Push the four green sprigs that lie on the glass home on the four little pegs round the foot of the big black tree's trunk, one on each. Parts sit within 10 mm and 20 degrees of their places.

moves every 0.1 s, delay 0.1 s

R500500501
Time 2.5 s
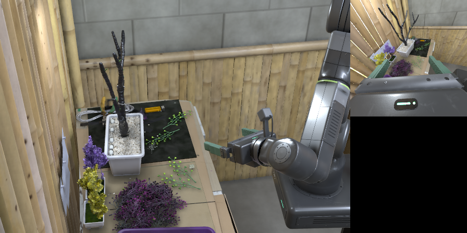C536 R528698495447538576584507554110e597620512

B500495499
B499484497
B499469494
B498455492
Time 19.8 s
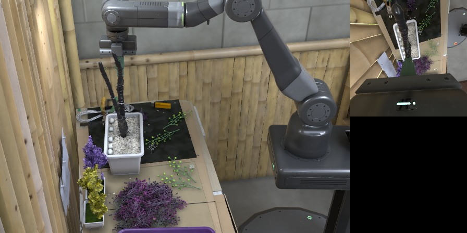C536 R453709590500600495600500497000e544639576

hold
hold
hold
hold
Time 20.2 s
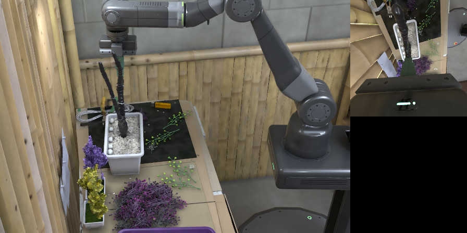C536 R453709590500600495600500497000e544639576

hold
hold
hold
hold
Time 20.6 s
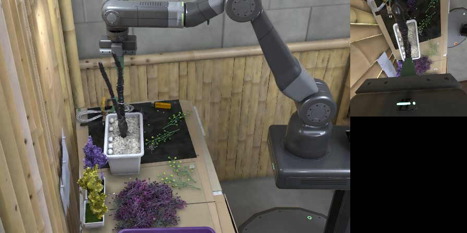C536 R453709590500600495600500497000e544639576

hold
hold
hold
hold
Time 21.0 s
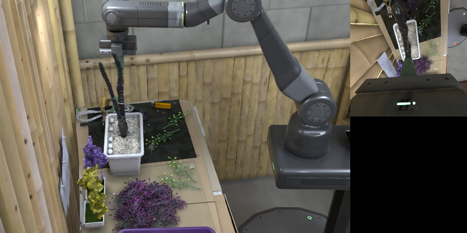C536 R453709590500600495600500497000e544639576

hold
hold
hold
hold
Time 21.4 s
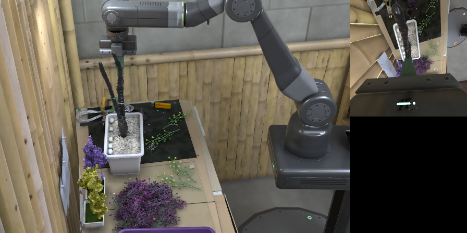C536 R453709590500600495600500497000e544639576

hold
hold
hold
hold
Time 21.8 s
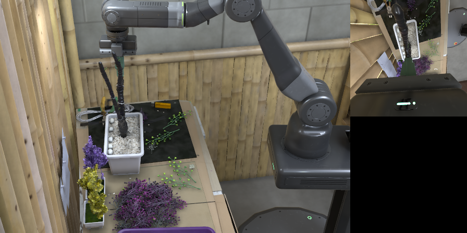C536 R453709590500600495600500497000e544639576

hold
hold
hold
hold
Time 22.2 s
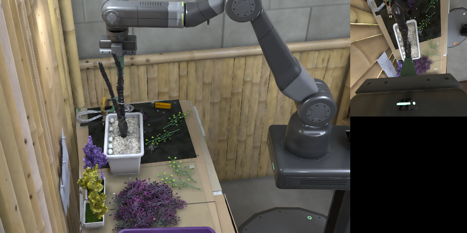C536 R453709590500600495600500497000e544639576

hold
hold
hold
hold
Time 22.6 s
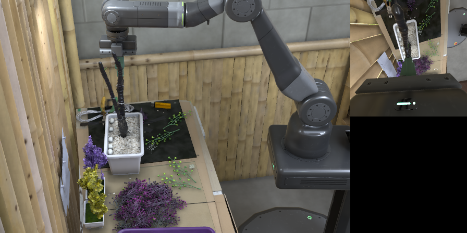C536 R453709590500600495600500497000e544639576

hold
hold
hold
R501499500500500500540
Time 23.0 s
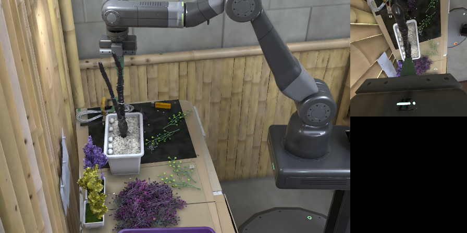C536 R453709590500600495600500497000e544639576

R501499500500500500540
R501499500500500500540
R501499500500500500540
R501499500500500501540
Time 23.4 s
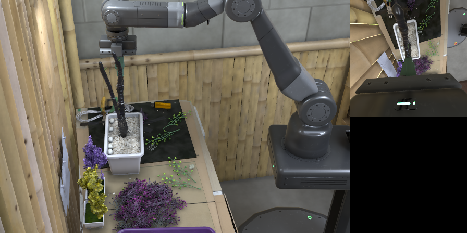C536 R453709590500600495600500497000e543639576

R501500500500500501520
hold
hold
R501500500
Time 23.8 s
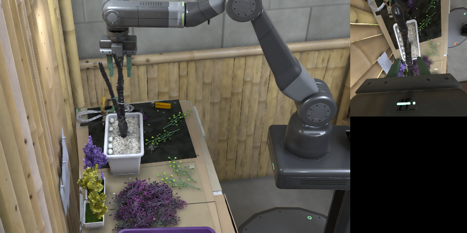C536 R453710590500600495600500497045e544639576

R500504501
R499508502
R499510502
R500510501
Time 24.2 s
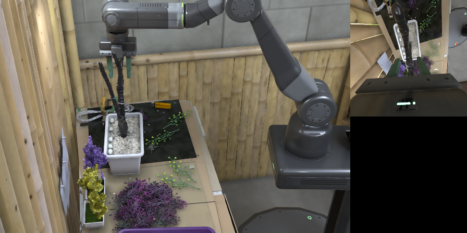C536 R453711590499600495600500497045e543639576

R501510500
R501509500
R501506500
R501504500
